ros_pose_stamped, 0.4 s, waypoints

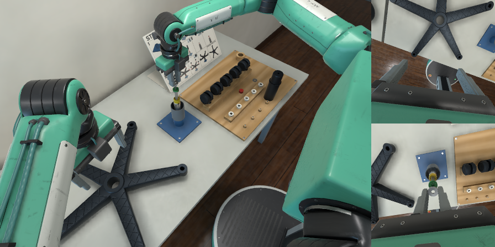R 607 -129 265, -1 0 -100, -20 -98 0, 21. L 528 270 386, 0 0 -100, 0 -100 0, 110. Base. Camera 243 350 843, 32 -47 -82, -85 -52 -3
right_pose: {position: {x: 0.6074, y: -0.1293, z: 0.2647}, orientation: {x: 0.995, y: -0.101, z: -0.005, w: 0.001}}
right_gripper: {position: 0.0213}
left_pose: {position: {x: 0.5282, y: 0.2704, z: 0.3857}, orientation: {x: 1.000, y: 0.000, z: -0.001, w: 0.000}}
left_gripper: {position: 0.1100}
base: {forward: 0.0000, left: 0.0000, turn_left: 0.000}

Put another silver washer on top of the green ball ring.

right_pose: {position: {x: 0.6072, y: -0.1286, z: 0.2546}, orientation: {x: 0.995, y: -0.101, z: 0.000, w: -0.002}}
right_gripper: {position: 0.0000}
left_pose: {position: {x: 0.5281, y: 0.2704, z: 0.3858}, orientation: {x: 1.000, y: 0.000, z: -0.001, w: 0.000}}
